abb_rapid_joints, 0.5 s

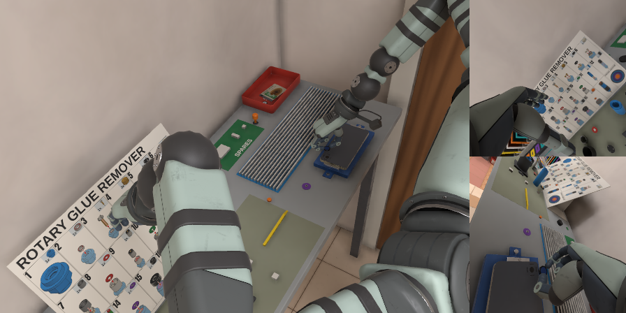R joints 119 63 15 119 2 7 -97, 405 -262 45, 1 0 -100, 72 70 1, 6, tips 15 25 90, 16 51 91, 5 37 55, -8 35 49. L joints 148 62 57 120 72 -1 -34, 468 293 330, 0 0 -100, -100 0 0, 81, tips 13 10 103, 18 -89 104, 3 -89 105, -11 -90 102. Torso joints 824. Base. Camera 90 513 879, 45 -54 -71, -83 -54 -11
T_ROB_R: MoveAbsJ [118.5,62.7,14.9,118.6,2.3,7.2,-97.1], vmax, fine, tool0;
T_ROB_R: g_MoveTo 5.8;
T_ROB_R: Set_thumb [14.7,25.2,90.4];
T_ROB_R: Set_index [15.5,50.7,91.3];
T_ROB_R: Set_middle [5.2,36.7,54.8];
T_ROB_R: Set_ring [-8.4,34.8,48.8];
T_ROB_L: MoveAbsJ [147.5,62.1,56.7,120.4,72.4,-0.7,-34.3], vmax, fine, tool0;
T_ROB_L: g_MoveTo 80.6;
T_ROB_L: Set_thumb [12.6,10.3,103.3];
T_ROB_L: Set_index [17.7,-89.0,104.3];
T_ROB_L: Set_middle [3.4,-89.5,105.3];
T_ROB_L: Set_ring [-10.6,-90.1,102.1];
Set_torso [823.6];
Set_base [0.0,0.0,0.0];

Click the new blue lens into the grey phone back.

T_ROB_R: MoveAbsJ [114.1,61.6,15.9,118.4,-0.7,9.3,-98.0], vmax, fine, tool0;
T_ROB_R: g_MoveTo 0.0;
T_ROB_R: Set_thumb [14.4,28.1,88.8];
T_ROB_R: Set_index [15.6,47.9,90.0];
T_ROB_R: Set_middle [5.2,36.6,55.0];
T_ROB_R: Set_ring [-8.4,34.3,49.4];
Set_base [0.1,-0.1,0.0];
